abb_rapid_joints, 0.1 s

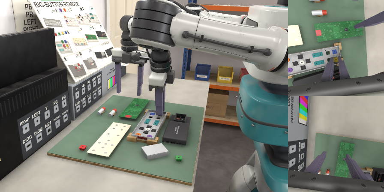R joints 97 29 -100 80 -83 84 -38, 536 -156 916, 0 1 -100, -100 4 0, 74. L joints 101 12 -106 101 99 -61 83, 390 -61 894, -1 -24 -97, -4 -97 24, 16. Torso joints 345. Base. Camera 257 773 1267, 21 -91 -36, -97 -24 3
T_ROB_R: MoveAbsJ [96.9,29.0,-100.0,80.1,-82.6,84.3,-37.7], vmax, fine, tool0;
T_ROB_R: g_MoveTo 74.2;
T_ROB_L: MoveAbsJ [100.5,12.5,-105.8,101.1,99.4,-61.2,83.4], vmax, fine, tool0;
T_ROB_L: g_MoveTo 16.2;
Set_torso [345.4];
Set_base [0.0,0.0,0.0];

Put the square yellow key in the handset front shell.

T_ROB_L: MoveAbsJ [99.8,12.4,-106.3,101.0,98.5,-60.6,83.6], vmax, fine, tool0;
T_ROB_L: g_MoveTo 13.3;
Set_base [-0.1,0.0,0.0];
